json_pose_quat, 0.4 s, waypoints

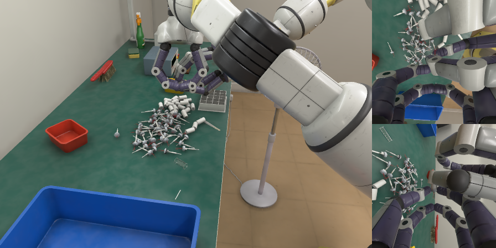R 853 166 198, 58 75 -32, 29 18 94, 13, tips 30 -19 234, 29 20 234, -29 9 233, -29 -9 233. L 800 244 205, -14 22 -96, -83 -55 -1, 12, tips 30 19 211, 29 -19 211, -29 -9 210, -29 10 209. Camera 249 948 663, 50 -67 -56, -80 -60 0
{"right": {"position": [0.853, 0.166, 0.198], "rotation": [0.156, 0.310, 0.753, 0.560], "gripper": 0.013, "thumb": [0.030, -0.019, 0.234], "index": [0.029, 0.020, 0.234], "middle": [-0.029, 0.009, 0.233], "ring": [-0.029, -0.009, 0.233]}, "left": {"position": [0.800, 0.244, 0.205], "rotation": [0.065, -0.873, 0.469, 0.115], "gripper": 0.012, "thumb": [0.030, 0.019, 0.211], "index": [0.029, -0.019, 0.211], "middle": [-0.029, -0.009, 0.210], "ring": [-0.029, 0.010, 0.209]}}

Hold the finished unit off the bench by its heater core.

{"right": {"position": [0.857, 0.161, 0.198], "rotation": [0.157, 0.311, 0.751, 0.560], "gripper": 0.000, "thumb": [0.029, 0.004, 0.223], "index": [0.033, -0.016, 0.217], "middle": [-0.029, -0.025, 0.215], "ring": [-0.029, 0.024, 0.215]}, "left": {"position": [0.801, 0.250, 0.201], "rotation": [0.066, -0.874, 0.466, 0.118], "gripper": 0.000, "thumb": [0.030, 0.001, 0.199], "index": [0.029, 0.006, 0.196], "middle": [-0.029, 0.014, 0.195], "ring": [-0.029, -0.013, 0.195]}}
